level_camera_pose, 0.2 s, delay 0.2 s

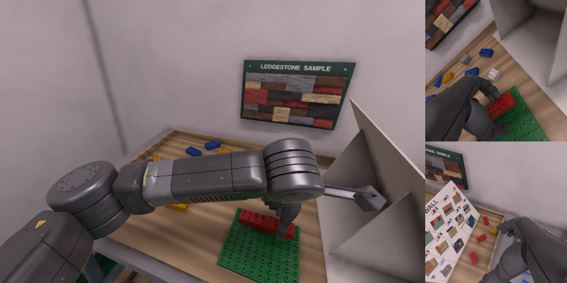R 593 32 161, -46 89 0, 39 21 90, 96, tips 15 -12 123, 21 106 124, 4 106 125, -13 107 122, -28 104 102. L 151 359 277, -3 100 -7, -39 -8 -92, 49, tips 15 -15 124, 23 -78 125, 6 -79 125, -10 -41 61, -22 -40 56. Base. Camera 428, 0 48 88, 100 1 0
R648508290454589500539521590096t500500500i500500500m500500500r500500500l500500500 L538590319497600493461492408049t500500500i500500500m500500500r500500500l500500500 B500500500

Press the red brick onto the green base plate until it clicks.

L536597316496599491461490408050r500500503l500500503
